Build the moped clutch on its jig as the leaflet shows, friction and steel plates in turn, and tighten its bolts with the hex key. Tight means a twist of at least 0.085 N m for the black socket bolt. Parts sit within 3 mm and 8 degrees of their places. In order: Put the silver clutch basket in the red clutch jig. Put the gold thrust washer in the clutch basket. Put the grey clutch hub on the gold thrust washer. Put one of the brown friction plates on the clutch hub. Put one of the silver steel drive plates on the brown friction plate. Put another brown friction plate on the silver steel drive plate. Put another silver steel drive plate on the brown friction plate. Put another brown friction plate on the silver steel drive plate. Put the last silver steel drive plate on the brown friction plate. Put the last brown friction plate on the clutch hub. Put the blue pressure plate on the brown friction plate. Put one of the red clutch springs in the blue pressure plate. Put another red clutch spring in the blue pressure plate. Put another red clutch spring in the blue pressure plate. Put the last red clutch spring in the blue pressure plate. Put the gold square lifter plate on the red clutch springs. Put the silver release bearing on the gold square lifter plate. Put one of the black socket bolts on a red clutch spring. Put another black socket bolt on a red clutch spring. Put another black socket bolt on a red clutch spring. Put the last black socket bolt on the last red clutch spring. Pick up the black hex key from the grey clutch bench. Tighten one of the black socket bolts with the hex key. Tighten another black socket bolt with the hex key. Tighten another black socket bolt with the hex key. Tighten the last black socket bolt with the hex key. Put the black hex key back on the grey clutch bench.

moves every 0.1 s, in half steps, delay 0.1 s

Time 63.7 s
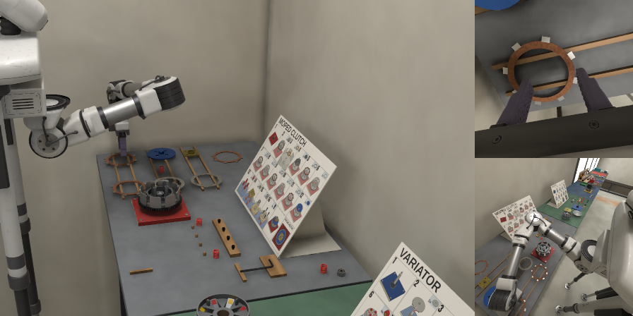C524 R400718749500600499530500404058e453638675

R493524519
hold
hold
hold
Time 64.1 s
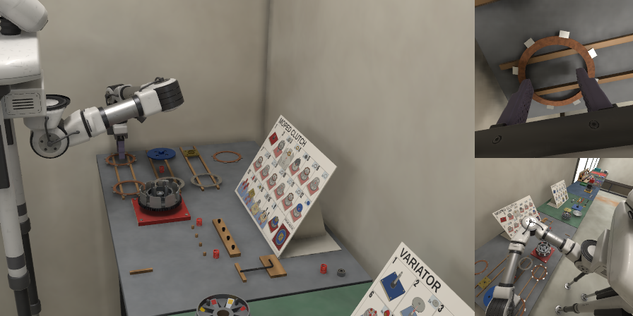C524 R399722753500600500530500404058e452641682

hold
R499510497
R497518496
R497522496
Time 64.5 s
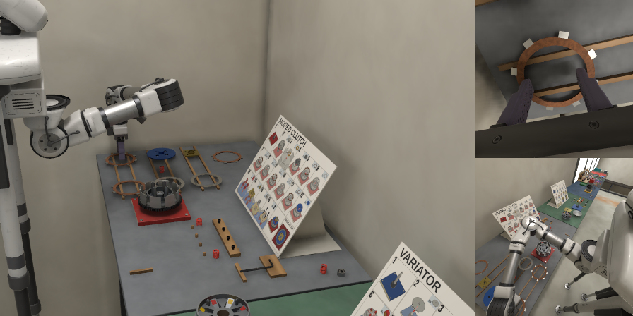C524 R399724752500600500530500404058e452642682

R499518497500500500513
R501512498
R500504500
hold
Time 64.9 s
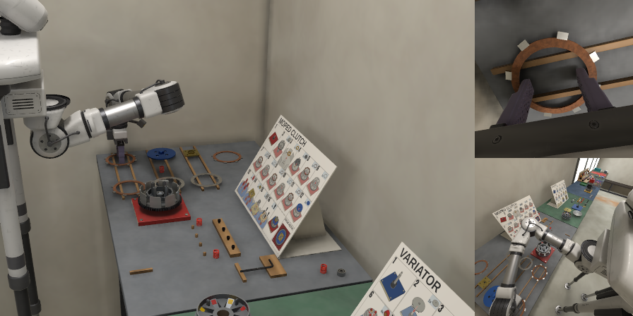C524 R398727752500600500530500404058e452644682

hold
hold
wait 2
R503484493
R511466481
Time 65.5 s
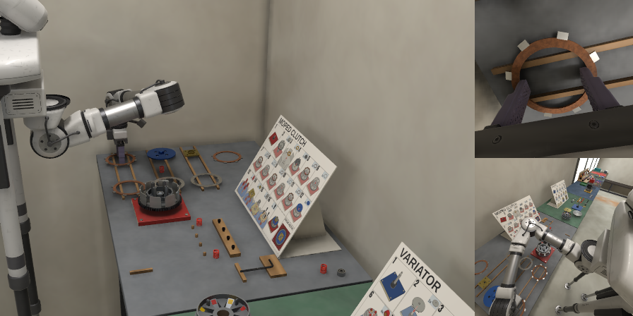C524 R398726752500600500530500404068e452644683

R524456454
R536454429e519476409
R547456410
R552460401
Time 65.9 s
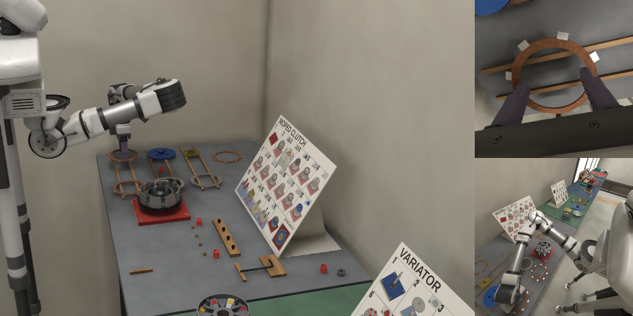C524 R405717740500600501530501404068e455639670

R552464396499496502500
R552466396499492502500
R554468395498490499500
R554470395498486499500e472506358
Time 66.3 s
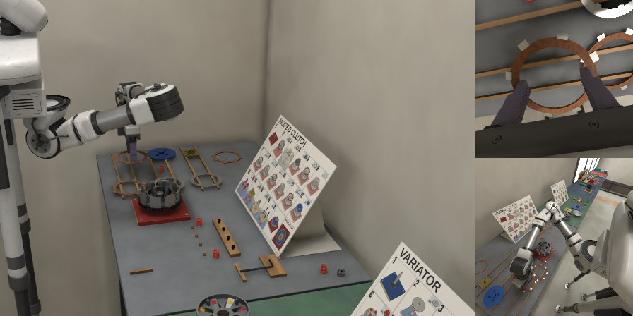C524 R416709718500600501533501406068e455634641

R554474395498484499500
R554476395497482501500
R555478393499480502500
R555482393500478500500
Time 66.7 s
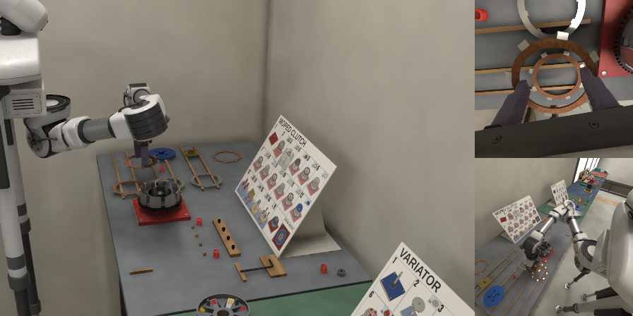C524 R428704696500600500545500411068e447636610

R555486393498478499500e426538390
R555488393498478499500
R553498399498482499500
R546508407498484499500
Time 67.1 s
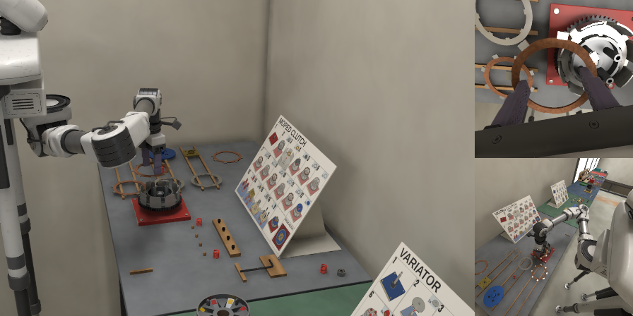C524 R440701673500600501559501419068e431644585

R534520434
R519526465499496502500
R509518486
hold
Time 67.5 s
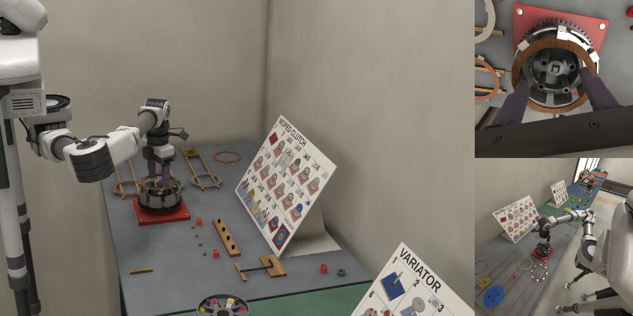C524 R447705661499600500563501423068e419650574

hold
hold
R502502501
R502502501501500498500
R502504501
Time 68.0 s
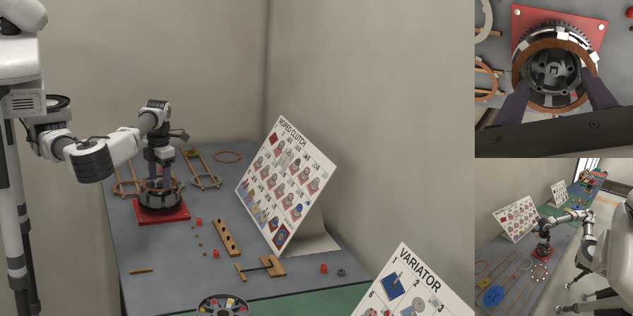C524 R447705661500600500563500423068e419650574

R500508500
R500510500
R499510502
R499510502
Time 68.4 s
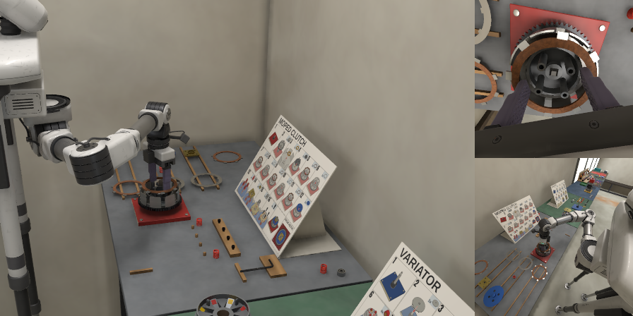C524 R447707661500600500563500423068e419651574

R500510500
R500510500
R500508500
hold
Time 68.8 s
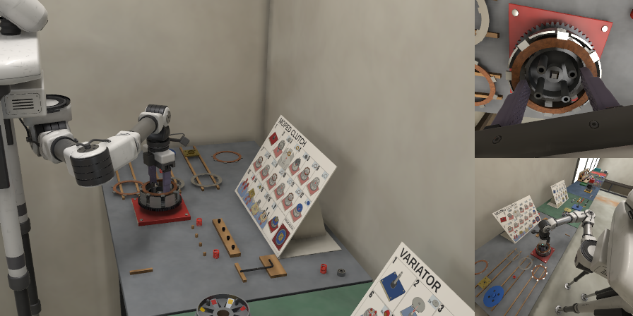C524 R447709661500600501563500423068e419652574

R500502500
R500504500
R500504500
R500506500
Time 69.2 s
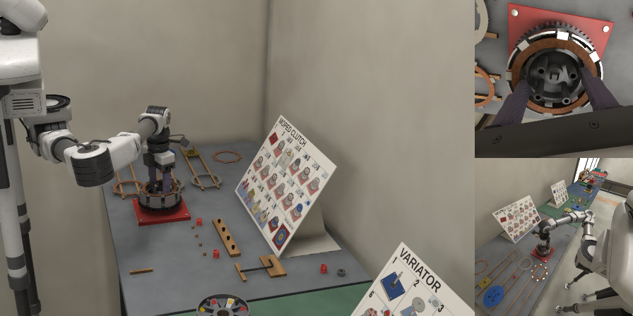C524 R447710661500600500563500423068e419653574

R500508500
R500508500
hold
R500502500
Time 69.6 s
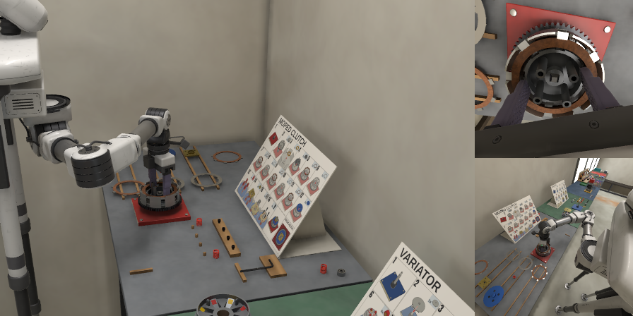C524 R447711661500600500563500423068e420653574

hold
hold
hold
R500500500500500500492
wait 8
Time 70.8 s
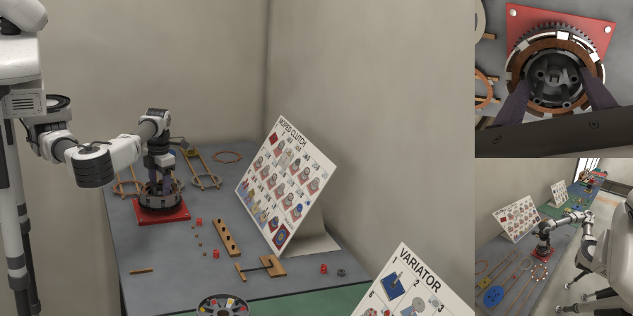C524 R447712661500600500563500423060e420654574

hold
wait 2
R500478500500500500503
R501456503500502500490
R501450521
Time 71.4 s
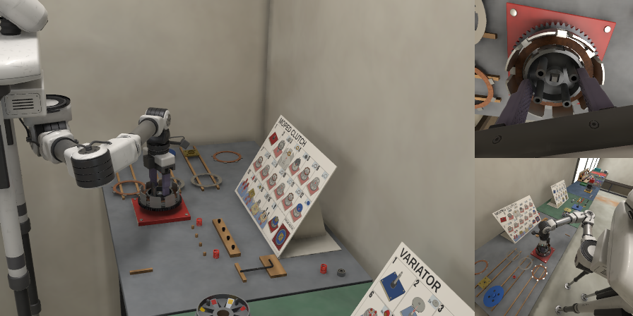C524 R447710661500600501563500423060e419653574

R502460547500506500500
R504482584500512500500
R507504612500518500500
R507526625500522500500e601490608
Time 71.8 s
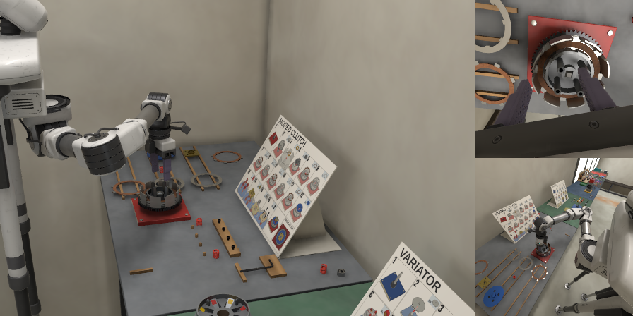C524 R447702671500600500559500419063e428646582

R506544622500522500500
R506564609500518500500
R505576591501512498500
R503570559
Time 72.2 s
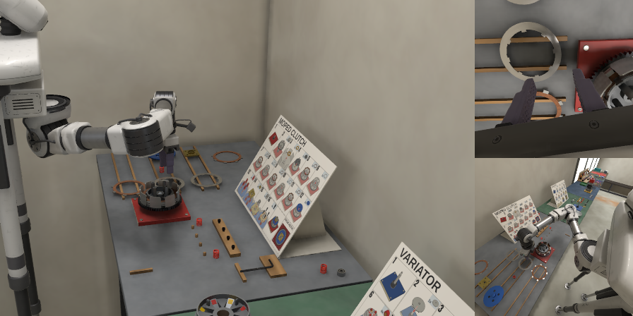C524 R448711696500600499546500411050e448645606

R501556527
R501532507
hold
hold
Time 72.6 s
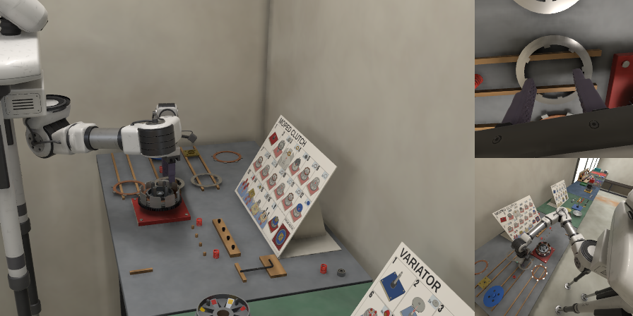C524 R449722705500600500544500410050e453651615

hold
R498510499
R498520499
R498522499
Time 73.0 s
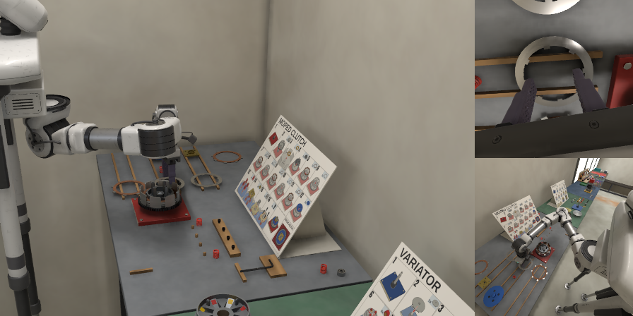C524 R449724705501600500544500410050e453651615

R498520499500502500513
hold
hold
hold
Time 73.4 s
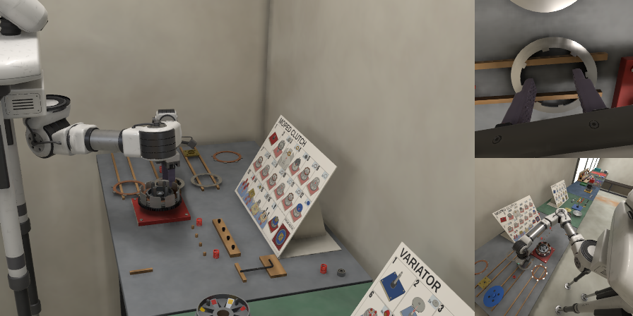C524 R448727704501600500544500410050e453653615

R500500500
hold
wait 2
R501480498
R501456494
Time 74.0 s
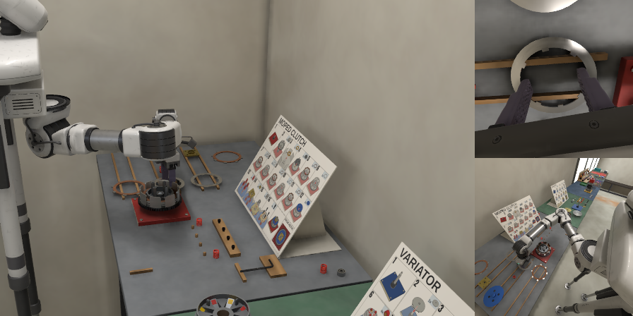C524 R448727704500600500544500410061e453653615

R500428478
R498412457499504502500e469460450
R498414430499508502500e453466427
R497428408500512500500e436474407
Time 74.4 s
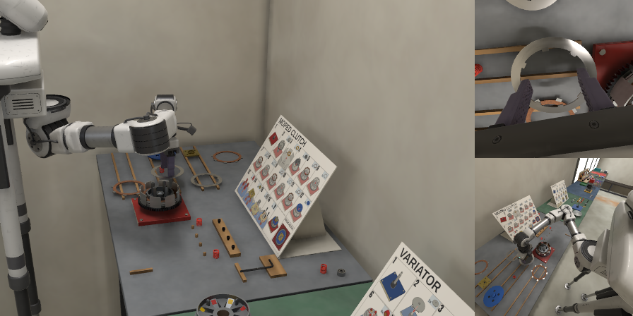C524 R448711698500600500542500409061e449646609

R495448394500514500500
R494466387499514502500
R494488387499512502500
R495506394499510502500
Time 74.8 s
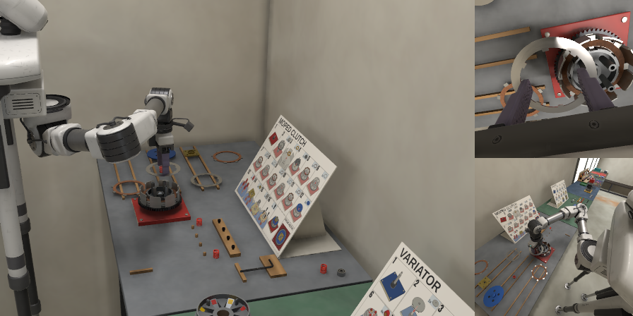C524 R448701675500600500533500406061e433642588

R496520425500508500500
R497528459
R501520485
hold
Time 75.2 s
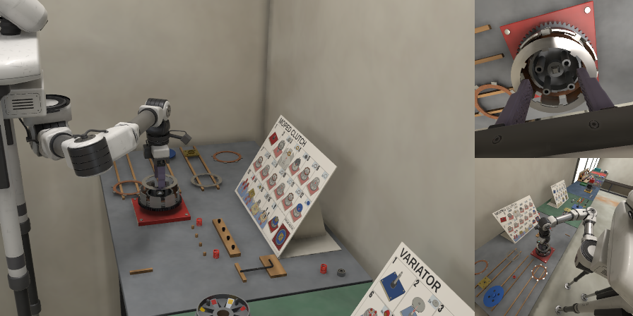C524 R447705661500600501529501404061e418646575

R500500500
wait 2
R500502500
R500504500498498499500
R500508500
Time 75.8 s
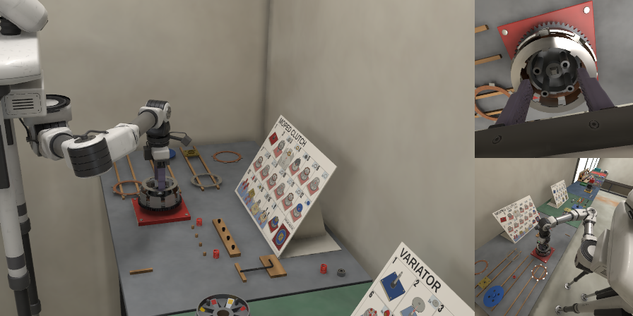C524 R447706661500600500529500404061e418647575

R500510500
R500510500
R498510499
R498510499
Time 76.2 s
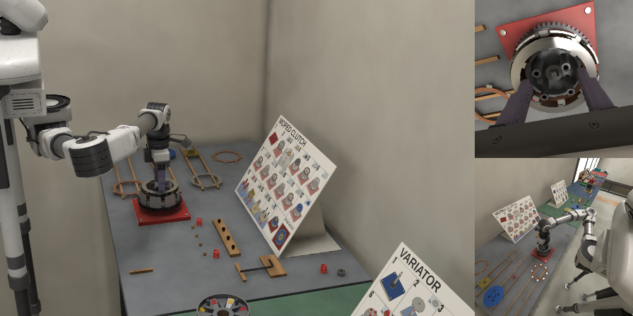C524 R447708661500600500529499404061e419647575

R501510498
R503510499
R500510500
R500510500
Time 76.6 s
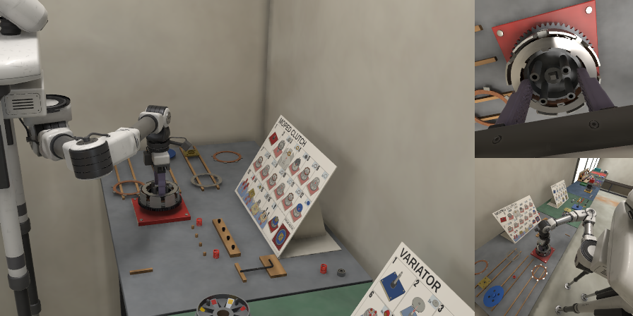C524 R447710661500600500529499404061e419648575

R500508500
R500506500
R500506500
hold
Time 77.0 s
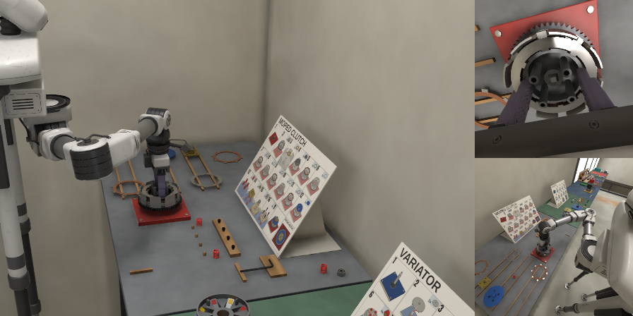C524 R447712661500600500529499404061e419649574

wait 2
R500498500500500500490
R500500500500500500490
R500500500500500500490
hold
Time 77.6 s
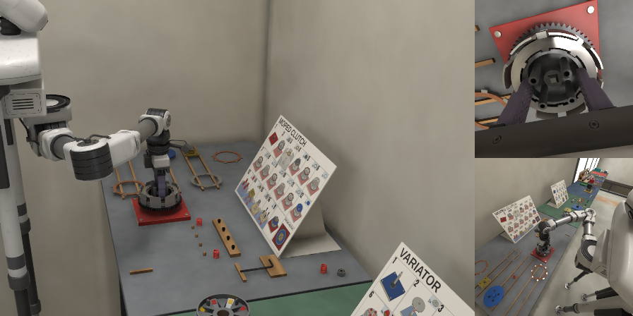C524 R447712661500600500529499404052e419649574

R500500500500500500503
R500500500
hold
hold
hold
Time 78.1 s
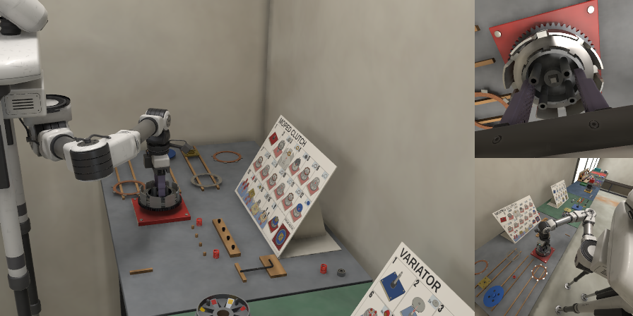C524 R447712661500600500529500404054e419649574

hold
R500480500e498498499
R501460503
R507452514
R515458529500500500504
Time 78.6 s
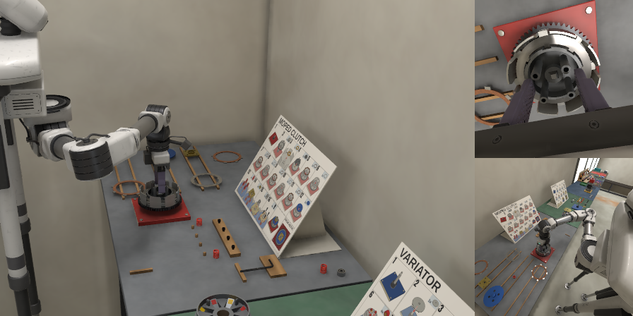C524 R447708661500600500529500404054e419648575

R529472560
R541484586
R549496603
R550506608
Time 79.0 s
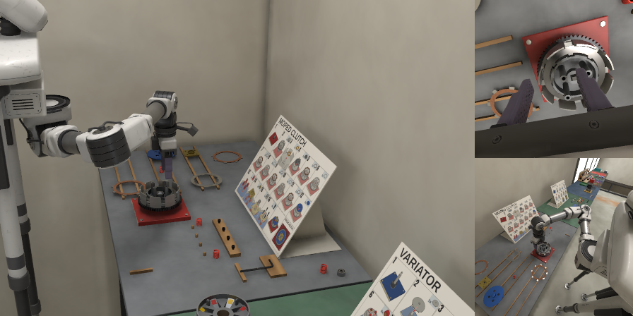C524 R453701673500600500529500404058e430643585

R551512611
R551514611
R552516609
R552520609
